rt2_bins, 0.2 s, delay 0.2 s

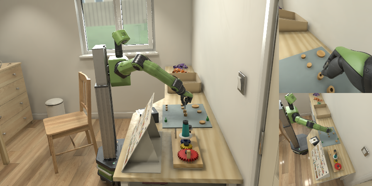R 516 -400 79, -6 25 -97, 93 36 4, 0, tips 15 37 124, 16 57 125, 7 45 64, -10 42 56. Base. Camera 145 -1999 737, 3 95 -32, 100 -5 -6

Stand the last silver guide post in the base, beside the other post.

0 139 113 136 131 111 107 254 128 128 128 128 128 128 128 128 128 128 128 128 128 128 128
